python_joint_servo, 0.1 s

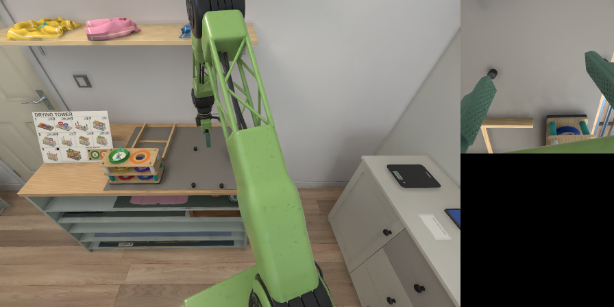R joints 4 46 104 0 30 95, 855 -61 204, 0 0 -100, -99 17 0, 104. Torso joints 816. Base. Camera 16 163 921, 66 -28 -69, -39 -92 0
arm.servo_j([0.078, 0.802, 1.818, 0.006, 0.521, 1.654])
arm.gripper.move(0.104)
torso.move(0.816)
base.move(0.000, 0.000, 0.000)

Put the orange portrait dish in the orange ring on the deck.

arm.servo_j([0.102, 0.804, 1.818, 0.006, 0.521, 1.626])
